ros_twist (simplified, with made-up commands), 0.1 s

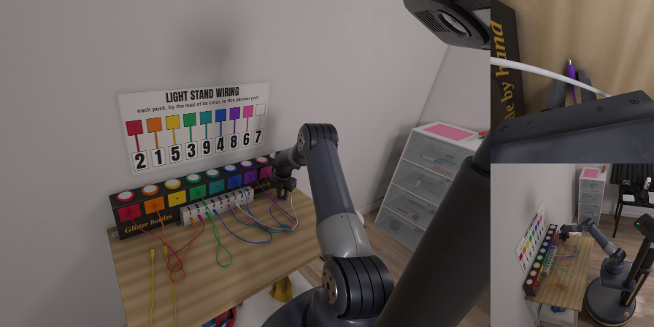R 611 -299 16, 8 -18 -98, -93 -37 -1, 23. Base. Camera -84 386 712, 73 -49 -49, -53 -85 5

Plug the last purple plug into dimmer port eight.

twist: {linear: {x: 0.006, y: -0.002, z: -0.003}, angular: {x: 0.03, y: -0.02, z: 0.01}}
gripper: {position: 0.000}
cmd_vel: {linear: {x: 0.000, y: 0.000}, angular: {z: 0.00}}
